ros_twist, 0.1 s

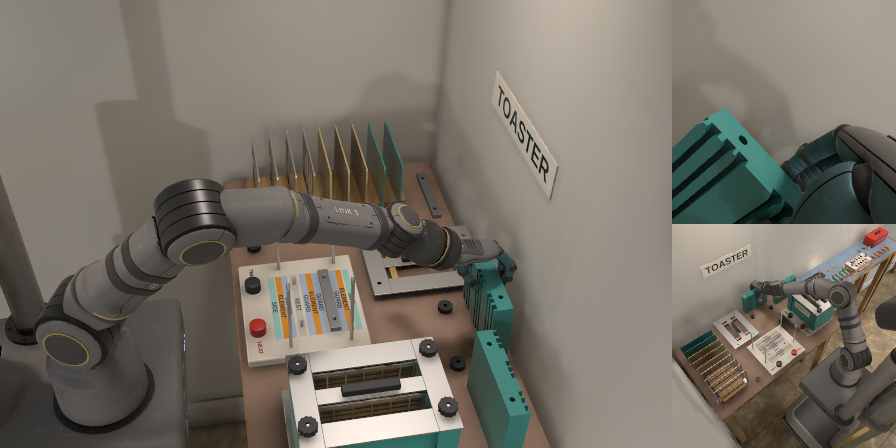R 671 52 125, 34 0 -94, 94 0 34, 26, tips 12 19 104, 17 57 105, 3 57 105. Base. Camera 275 -780 1009, 13 75 -65, 99 -17 0

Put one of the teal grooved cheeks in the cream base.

twist: {linear: {x: -0.143, y: 0.100, z: 0.156}, angular: {x: 0.00, y: 0.04, z: 0.84}}
gripper: {position: 0.011}
thumb: {thumb_x: 0.000, thumb_y: 0.000, thumb_z: 0.000}
index: {index_x: 0.000, index_y: 0.000, index_z: 0.000}
middle: {middle_x: 0.000, middle_y: 0.000, middle_z: 0.000}
cmd_vel: {linear: {x: 0.000, y: 0.000}, angular: {z: 0.00}}
